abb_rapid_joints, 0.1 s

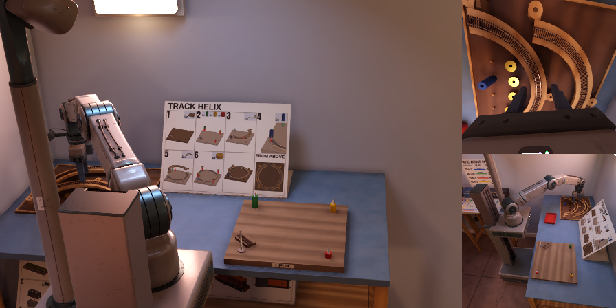R joints -35 70 3 41 -3 69 -67, 632 420 62, 0 0 -100, 97 24 0, 49. Torso joints 593. Base. Camera -1141 -486 1039, 88 20 -44, 20 -98 -5
MoveAbsJ [-35.2,70.1,3.2,41.3,-3.3,68.6,-66.7], vmax, fine, tool0;
g_MoveTo 48.9;
Set_torso [593.3];
Set_base [0.0,0.0,0.0];

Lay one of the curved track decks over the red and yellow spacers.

MoveAbsJ [-35.2,71.4,3.2,41.9,-3.4,66.7,-66.6], vmax, fine, tool0;
